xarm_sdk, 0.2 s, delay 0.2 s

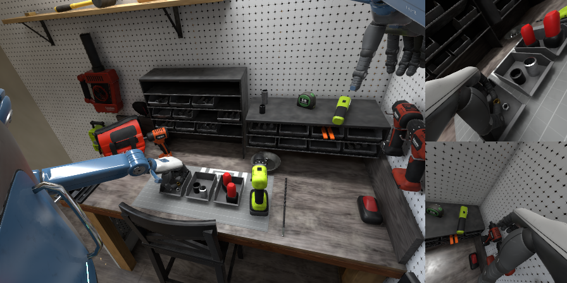R 914 178 532, 0 0 -100, 100 0 0, 136, tips 21 -16 175, 30 148 177, 6 149 178, -18 150 173, -40 147 146. L 410 638 12, 7 2 -100, -93 -36 -8, 4, tips 24 -47 154, 26 -82 156, 9 -64 89, -15 -61 79, -31 -60 73. Camera 268 -152 791, 33 75 -58, 87 -47 -11
right.set_servo_cartesian([914.0, 177.5, 532.1, 179.9, -0.1, 90.0])
right.set_gripper_position(850)
right.move_thumb(21.3, -15.5, 175.3)
right.move_index(29.9, 148.5, 177.0)
right.move_middle(5.6, 149.2, 177.9)
right.move_ring(-17.8, 149.7, 172.7)
right.move_little(-39.9, 147.0, 145.9)
left.set_servo_cartesian([409.9, 638.2, 12.0, -175.7, -0.2, -68.6])
left.set_gripper_position(28)
left.move_thumb(24.3, -47.2, 154.2)
left.move_index(25.8, -81.8, 156.2)
left.move_middle(8.9, -64.1, 89.0)
left.move_ring(-14.7, -61.2, 79.5)
left.move_little(-31.4, -59.8, 72.5)

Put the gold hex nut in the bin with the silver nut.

right.set_servo_cartesian([914.0, 177.6, 532.1, 180.0, 0.0, 90.0])
right.move_thumb(21.2, -15.5, 175.3)
right.move_index(29.9, 148.4, 177.0)
left.set_servo_cartesian([409.9, 638.1, 12.2, -175.6, -0.2, -68.6])
left.set_gripper_position(32)
left.move_thumb(24.4, -46.2, 154.2)
left.move_index(25.8, -81.4, 155.9)
left.move_ring(-15.1, -61.7, 79.1)
left.move_little(-30.7, -59.7, 72.5)
